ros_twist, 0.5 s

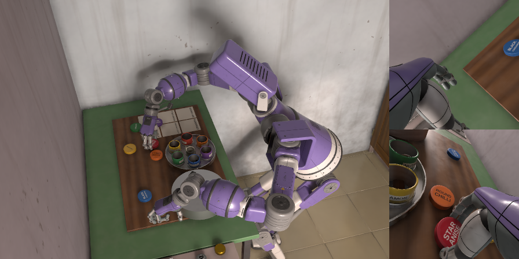R 570 -218 24, 0 0 -100, 50 87 0, 52, tips 15 12 124, 24 80 125, 6 79 125, -10 40 63. L 559 301 116, 0 0 -100, -99 17 0, 79, tips 15 1 125, 24 -93 126, 6 -94 126, -10 -40 66. Base. Camera 572 1262 1396, -10 -74 -67, -98 18 -5

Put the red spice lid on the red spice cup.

right_twist: {linear: {x: -0.008, y: 0.003, z: 0.037}, angular: {x: -0.02, y: 0.01, z: 0.04}}
right_gripper: {position: 0.037}
right_thumb: {thumb_x: 0.001, thumb_y: 0.003, thumb_z: -0.001}
right_index: {index_x: 0.000, index_y: -0.004, index_z: 0.000}
right_middle: {middle_x: 0.000, middle_y: -0.003, middle_z: 0.001}
right_ring: {ring_x: 0.000, ring_y: 0.001, ring_z: -0.009}
left_twist: {linear: {x: 0.000, y: 0.000, z: 0.000}, angular: {x: 0.00, y: 0.00, z: 0.00}}
left_gripper: {position: 0.079}
left_thumb: {thumb_x: 0.000, thumb_y: 0.000, thumb_z: 0.000}
left_index: {index_x: 0.000, index_y: 0.000, index_z: 0.000}
left_middle: {middle_x: 0.000, middle_y: 0.000, middle_z: 0.000}
left_ring: {ring_x: 0.000, ring_y: 0.000, ring_z: 0.000}
cmd_vel: {linear: {x: 0.000, y: 0.000}, angular: {z: 0.000}}
